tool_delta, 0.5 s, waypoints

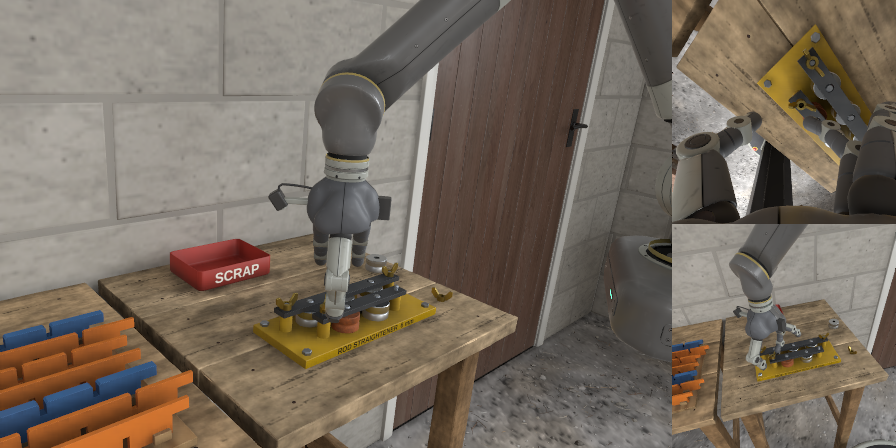R 25 340 735, 0 100 0, 4 0 100, 55, tips 0 -42 173, 30 120 161, 0 36 174, -30 122 159. Base. Camera 436, 2 30 95, 100 -7 0

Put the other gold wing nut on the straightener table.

R513523502500500500496t500502490i500505495m500498486r500503498 B500500500
